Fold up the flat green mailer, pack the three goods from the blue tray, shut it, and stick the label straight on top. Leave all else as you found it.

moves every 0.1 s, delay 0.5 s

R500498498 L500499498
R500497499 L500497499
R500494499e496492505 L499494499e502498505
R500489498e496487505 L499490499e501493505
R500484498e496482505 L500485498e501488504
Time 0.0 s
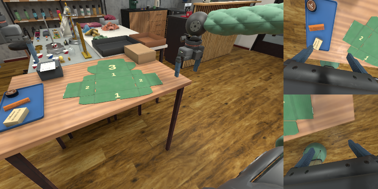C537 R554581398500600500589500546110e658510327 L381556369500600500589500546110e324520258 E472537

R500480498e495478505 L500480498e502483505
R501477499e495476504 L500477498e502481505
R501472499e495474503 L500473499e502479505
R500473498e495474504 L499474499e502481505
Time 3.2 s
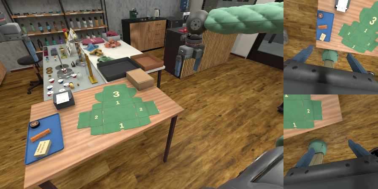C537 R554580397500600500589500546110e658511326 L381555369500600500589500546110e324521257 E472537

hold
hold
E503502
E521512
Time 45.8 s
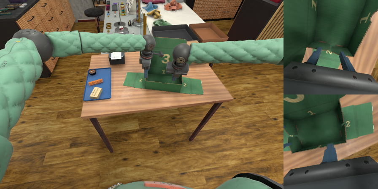C550 R549642397503598522599500485000e657557330 L507652420500600500485500401060e400566359 E495550

R546513513496500500500e505504493 Le506508501
R545518515498500500500e504508494
R545517517
R543521515
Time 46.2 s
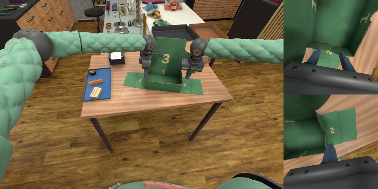C550 R571644401501600507599500485000e666556320 L506651420500600500485500401060e399566359 E495550

R536517513
R524510509
R513505504
hold
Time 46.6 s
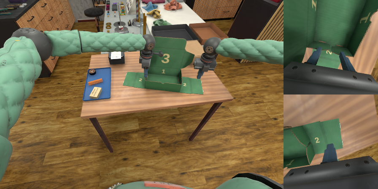C550 R591649407499600500599501485000e670557314 L506651420500600500485500401060e399565359 E495550

hold
hold
hold
R498510499 L499508498499500500505
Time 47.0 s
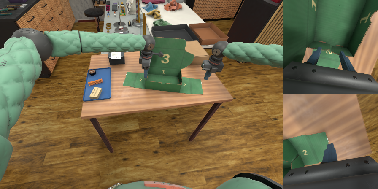C550 R607657413499600500599501485000e671560311 L506651420500600500485500401060e399565359 E495550

R497521499500501500500e491507513
R498524499
R498518499
R499513499
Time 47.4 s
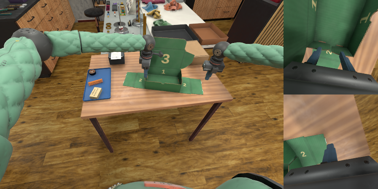C550 R608657413500600500599500485000e672560311 L506651420500600500485500401060e399565359 E495550

R499507499
R496503500
R493498500
R492491500503500499500
